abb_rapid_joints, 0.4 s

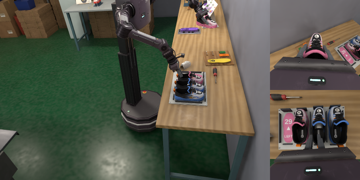R joints 89 59 -119 96 -33 -10 -78, 564 -276 140, 42 17 -89, 36 -93 0, 15. L joints 96 78 -102 114 -36 -17 -77, 596 285 339, 74 -20 -64, -26 -97 0, 53. Torso joints 870. Base. Camera 1051 -1564 1061, -47 65 -60, 85 51 -12
T_ROB_R: MoveAbsJ [88.8,58.7,-119.0,95.9,-33.4,-10.1,-77.9], vmax, fine, tool0;
T_ROB_R: g_MoveTo 15.0;
T_ROB_L: MoveAbsJ [96.1,77.6,-101.7,114.3,-35.8,-17.2,-76.5], vmax, fine, tool0;
T_ROB_L: g_MoveTo 53.1;
Set_torso [869.7];
Set_base [0.0,0.0,0.0];

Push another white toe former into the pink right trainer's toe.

T_ROB_R: MoveAbsJ [88.1,60.1,-122.0,104.1,-22.4,-11.2,-88.8], vmax, fine, tool0;
T_ROB_R: g_MoveTo 55.2;
T_ROB_L: MoveAbsJ [96.1,77.5,-101.7,114.3,-36.0,-17.2,-76.4], vmax, fine, tool0;
T_ROB_L: g_MoveTo 41.4;
